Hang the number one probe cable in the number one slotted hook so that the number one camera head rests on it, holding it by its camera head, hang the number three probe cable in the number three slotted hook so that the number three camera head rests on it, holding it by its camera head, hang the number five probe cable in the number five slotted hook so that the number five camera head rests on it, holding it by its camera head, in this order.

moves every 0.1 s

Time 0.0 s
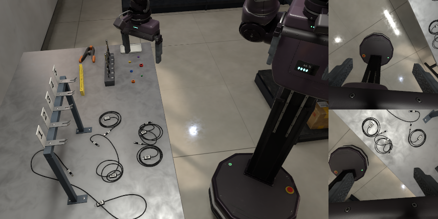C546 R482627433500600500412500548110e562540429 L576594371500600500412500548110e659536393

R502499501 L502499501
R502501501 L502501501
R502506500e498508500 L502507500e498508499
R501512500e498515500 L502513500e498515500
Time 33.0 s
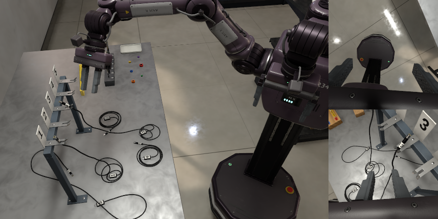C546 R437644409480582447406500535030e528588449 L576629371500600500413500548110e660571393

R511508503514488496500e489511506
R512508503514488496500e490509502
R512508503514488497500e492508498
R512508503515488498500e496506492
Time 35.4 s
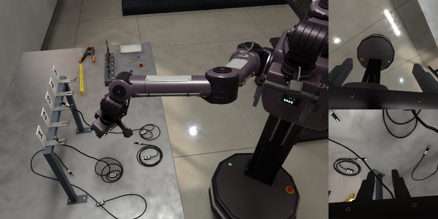C546 R441693406464590524445500417030e542625392 L576629371500600500413500548110e660571393

R492527495503482507500
R491526494502483508500
R488525493502483508500
R483523490502483507500
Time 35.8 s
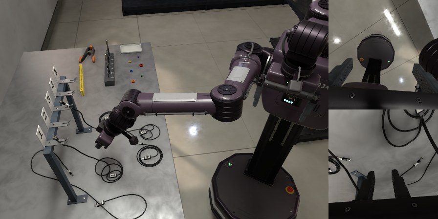C546 R435707403447584515472500404030e546637388 L576629371500600500413500548110e659571393

R475520487501482507500
R467517484500482506500e478527511
R464511483500485505500e472521517 Le497501499
R466505485500489503500
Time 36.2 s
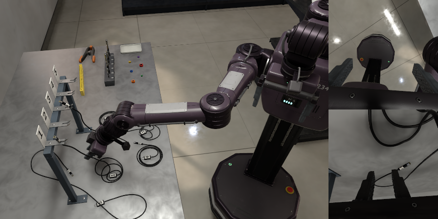C546 R424715397439579503495500400030e538647392 L576629372500600500413500548110e659571393

R480500491500494502500
R496499497
hold
R502497500
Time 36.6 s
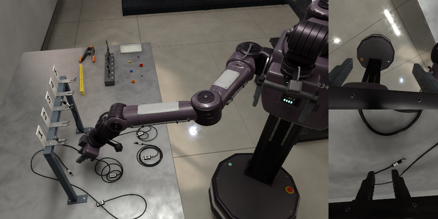C546 R416716394437578498503501400030e534648395 L576629371500600500413500548110e660571393

hold
hold
R494502492
R487506483
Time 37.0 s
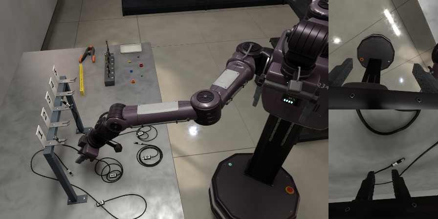C546 R416716393437578498503500400030e532648396 L576629372500600500413500548110e659571393

R483514480
R483520481
R487518488
R490512495
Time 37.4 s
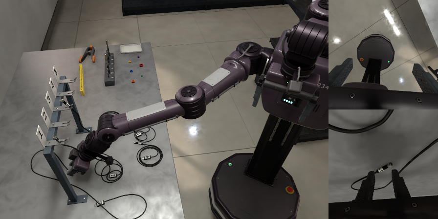C546 R408724384438578499503501400030e521653407 L576629371500600500413500548110e660571393

R494507499
R499504502
R506502505
R513500507
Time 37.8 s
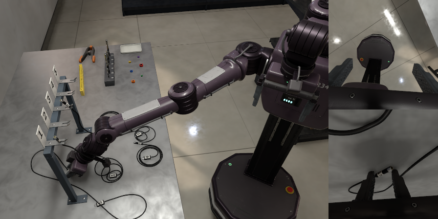C546 R405727384437578498503500400030e518655412 L576629372500600500413500548110e660571393

R516499508
R515499509
R509499507
hold
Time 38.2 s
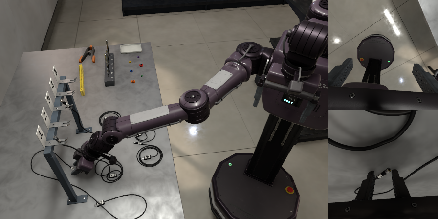C546 R410728387437578498503500400030e526654403 L576629371500600500413500548110e660571393

hold
R501498501500500500470
hold
hold
